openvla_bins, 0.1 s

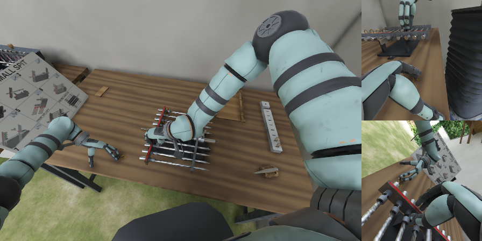R -105 87 577, -19 51 84, -95 -32 -2, 16, tips 13 25 104, 18 54 105, 4 53 106. L -322 174 613, 21 95 22, -94 26 -21, 81, tips 13 10 103, 18 -89 104, 4 -91 105. Base. Camera 613, 2 -63 -78

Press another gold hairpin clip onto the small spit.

128 128 128 128 128 128 53 128 128 128 128 128 128 128 128 128 128 128 128 128 128 128 255 128 128 128 128 128 128 128 129 128 128 128 128
